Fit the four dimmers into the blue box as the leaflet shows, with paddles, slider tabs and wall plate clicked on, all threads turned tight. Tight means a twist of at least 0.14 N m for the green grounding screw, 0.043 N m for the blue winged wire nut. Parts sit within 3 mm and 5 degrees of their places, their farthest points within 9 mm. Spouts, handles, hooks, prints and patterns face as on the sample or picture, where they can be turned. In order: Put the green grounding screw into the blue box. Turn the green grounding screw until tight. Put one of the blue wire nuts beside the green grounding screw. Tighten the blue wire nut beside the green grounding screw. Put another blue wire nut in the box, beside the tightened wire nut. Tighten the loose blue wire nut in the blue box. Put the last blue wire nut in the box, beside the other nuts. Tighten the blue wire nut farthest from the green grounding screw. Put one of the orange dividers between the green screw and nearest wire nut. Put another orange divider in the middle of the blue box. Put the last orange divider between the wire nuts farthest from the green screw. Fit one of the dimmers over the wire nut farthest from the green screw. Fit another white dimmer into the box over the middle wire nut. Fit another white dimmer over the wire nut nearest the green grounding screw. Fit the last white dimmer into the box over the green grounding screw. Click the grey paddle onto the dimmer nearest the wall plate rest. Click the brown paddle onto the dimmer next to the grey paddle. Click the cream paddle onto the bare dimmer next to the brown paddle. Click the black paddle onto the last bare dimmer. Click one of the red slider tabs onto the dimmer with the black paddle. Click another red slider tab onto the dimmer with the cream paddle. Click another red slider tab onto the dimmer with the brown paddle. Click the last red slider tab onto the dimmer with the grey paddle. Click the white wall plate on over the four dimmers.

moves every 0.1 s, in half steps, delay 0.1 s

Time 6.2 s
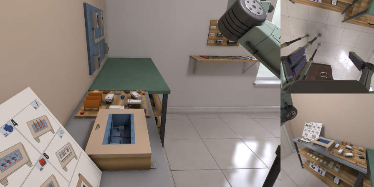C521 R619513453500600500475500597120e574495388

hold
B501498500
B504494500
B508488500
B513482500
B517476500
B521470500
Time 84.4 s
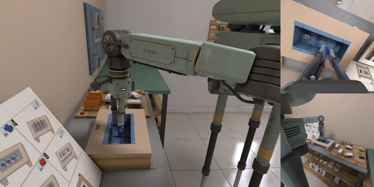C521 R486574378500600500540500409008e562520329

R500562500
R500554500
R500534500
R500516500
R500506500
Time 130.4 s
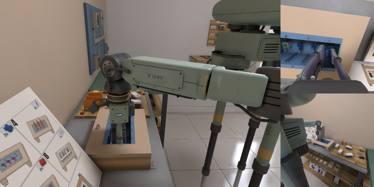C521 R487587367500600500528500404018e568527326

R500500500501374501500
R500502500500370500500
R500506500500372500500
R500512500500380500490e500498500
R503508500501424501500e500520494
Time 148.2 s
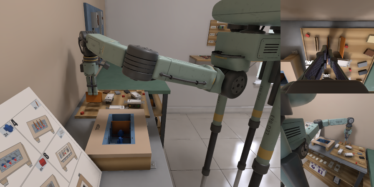C521 R447575449500600500493500600001e504525379

R554454410
R562460397
R566466393e571478407
R569472390
R569476390
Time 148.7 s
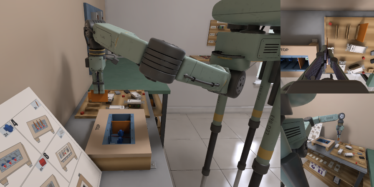C521 R462565423499600500493500600001e520519355

R567482392
R566486390
R567488389
R567494389
R560504401e595508448
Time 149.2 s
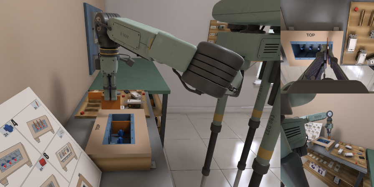C521 R479561396499600500493500600001e544521336

R549514421e589488465
R530524451e560488481
R513528479e527500490
R501524496
R500514500
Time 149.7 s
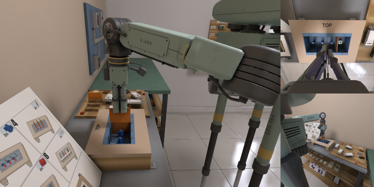C521 R486566384500600500493500600001e557521331

hold
hold
R499500499
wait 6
R500508500
R501516501
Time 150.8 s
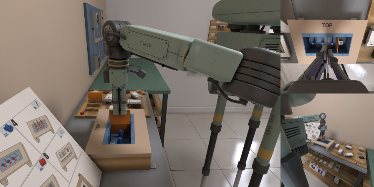C521 R486567384500600500493500600001e557522331

R500518500
R500514500
R500508500
hold
R500502500
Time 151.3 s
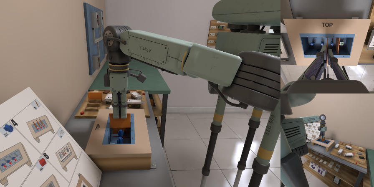C521 R486570384500600500493500600001e557523330

hold
R500504500
R500512500
R500518500
R500516500
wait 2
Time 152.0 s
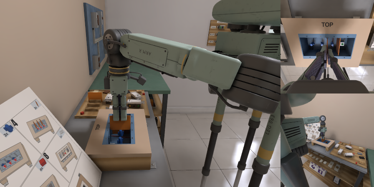C521 R486573384500600500493500600001e557524330

hold
R500518500
R500536500
R500550500
R500554500
R500550500
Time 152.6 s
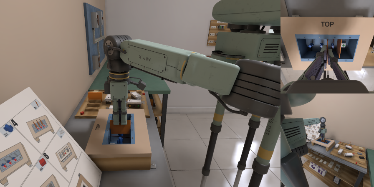C521 R486579384500600500493500600001e557528329

R500540500
R500524500
hold
hold
R500506500
R500502500500500500510
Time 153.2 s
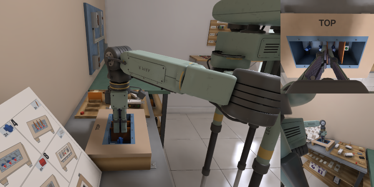C521 R486585384500600500493500600001e557530328

R500502500500500500508
hold
hold
R500496500
R500478500
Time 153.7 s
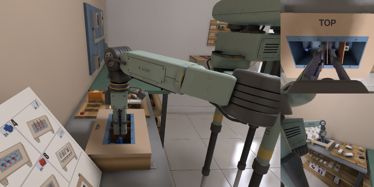C521 R486585384500600500493500600014e557530328

R499460501
R494450508
R489450523
R473456552
R456464580
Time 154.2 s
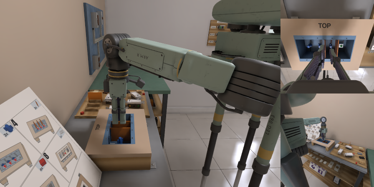C521 R484573389500600500493500600014e552524332

R446474601
R441478611
R440484613
R438486617
R438492617e413482588
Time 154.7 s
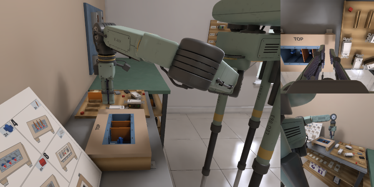C521 R470568414500600500493500600014e532519345

R440496616
R438498614
R437502616
R437506616
R440512613
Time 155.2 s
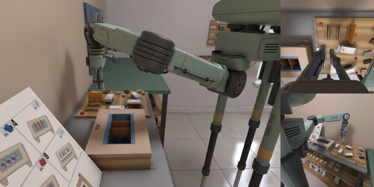C521 R453567447501600500493500600014e507517376

R446520599
R454528582
R471534551
R486536523
R494526503
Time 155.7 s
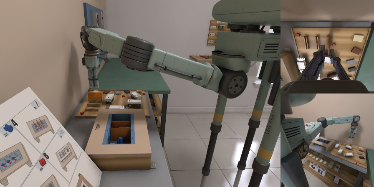C521 R444574464501600500493500600014e500522394

R497516500
R499506499
hold
hold
hold
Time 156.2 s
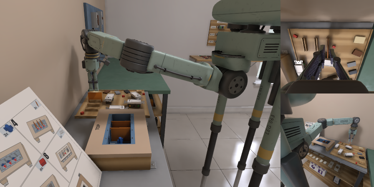C521 R443576464500600500493500600014e499523394

hold
R500518500
R500536503
R500540503
R500530503
R500516500
